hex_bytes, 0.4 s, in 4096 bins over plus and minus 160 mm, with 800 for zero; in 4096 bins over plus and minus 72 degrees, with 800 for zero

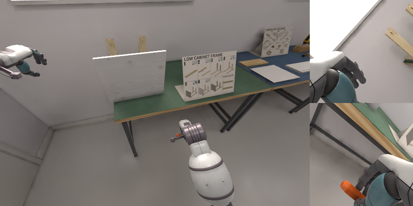R 198 670 358, 21 98 0, -1 0 100, 16, tips 22 40 153, 33 78 155, 9 75 154. L -592 279 520, -27 81 52, -8 52 -85, 46, tips 21 -25 153, 34 -91 155, 9 -91 155. Base. Head 2 46. Camera 1370, 0 72 70, 100 0 0

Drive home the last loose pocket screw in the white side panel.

79880C611800800800FE08008008008008008008008008007756F265B8077FF7FF9D6800800800800800800800800800800800800800800
